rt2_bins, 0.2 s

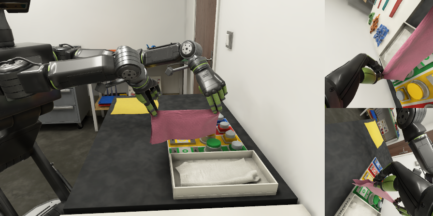R 591 138 187, 34 25 -91, -60 80 0, 0, tips 15 39 126, 25 50 126, 8 52 127, -10 43 56, -22 42 51. L 763 270 184, 33 27 -90, -61 79 1, 0, tips 15 -40 125, 24 -53 125, 7 -52 127, -10 -43 55, -22 -42 51. Base. Camera 988 -450 494, -48 79 -38, 86 52 -2

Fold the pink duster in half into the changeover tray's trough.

0 128 128 128 128 128 128 253 128 128 128 128 128 128 128 128 128 128 128 128 128 128 128 129 128 128 128 128 128 255 128 128 128 128 128 128 128 128 128 128 128 128 128 128 128 128 128 128
